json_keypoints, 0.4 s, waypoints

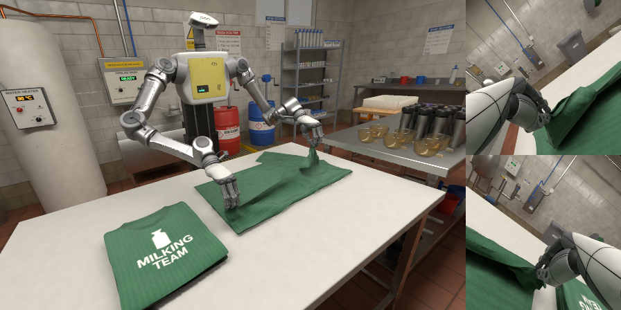R 768 -246 896, 35 0 -94, 94 1 35, 0, tips 18 45 133, 25 59 135, 7 57 135, -11 53 131. L 666 266 962, 30 1 -95, -95 0 -30, 0, tips 18 -47 133, 25 -61 135, 7 -59 136, -11 -55 131. Base. Camera 1292 -520 1308, -81 45 -37, 51 86 -7
{"right": {"points": [726.4, -246.1, 1008.2, 758.9, -245.9, 892.3, 777.6, -245.7, 899.2], "thumb": [17.8, 45.4, 133.0], "index": [25.2, 58.5, 135.4], "middle": [6.5, 57.3, 134.8], "ring": [-11.1, 52.7, 131.4]}, "left": {"points": [630.0, 264.3, 1076.8, 656.3, 265.5, 959.3, 675.4, 265.5, 965.3], "thumb": [18.0, -46.7, 132.6], "index": [25.4, -61.3, 135.3], "middle": [6.7, -59.3, 135.6], "ring": [-11.0, -54.6, 131.0]}, "base": [0.0, 0.0, 0.000]}

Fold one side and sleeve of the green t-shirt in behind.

{"right": {"points": [740.3, -245.7, 1014.2, 770.5, -245.7, 897.7, 789.4, -245.5, 904.3], "thumb": [18.9, 57.7, 128.7], "index": [23.0, 48.1, 131.4], "middle": [6.2, 54.5, 133.1], "ring": [-11.1, 53.2, 131.4]}, "left": {"points": [662.8, 262.8, 1104.7, 685.5, 263.8, 986.4, 704.8, 263.8, 991.9], "thumb": [19.1, -59.2, 127.8], "index": [23.4, -50.9, 131.5], "middle": [6.5, -54.0, 133.3], "ring": [-11.0, -54.5, 131.1]}, "base": [-0.2, 0.0, 0.000]}
